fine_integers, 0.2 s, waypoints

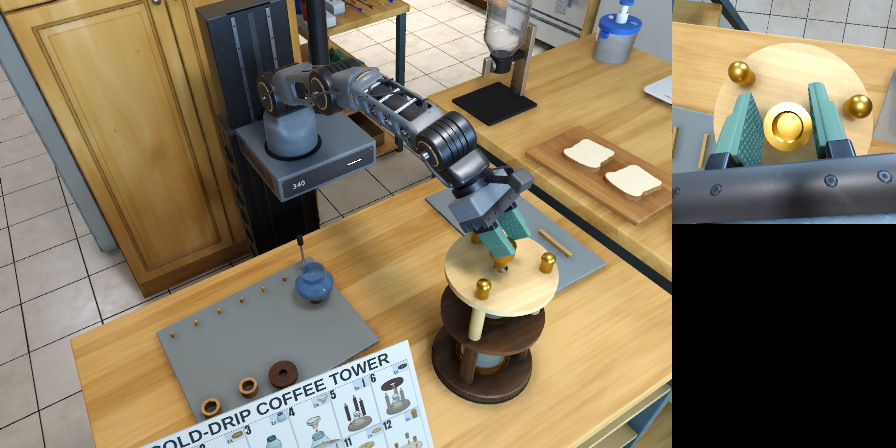R 803 45 1217, 67 21 -71, 31 -95 1, 39. Base. Camera 1201 -455 1837, -65 32 -69, 50 86 -7
80322,4532,121681,-27718,-4383,-11385,3932,0,0,0

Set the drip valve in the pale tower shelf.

80484,5052,121721,-27659,-4415,-11453,2939,21,-1,-7
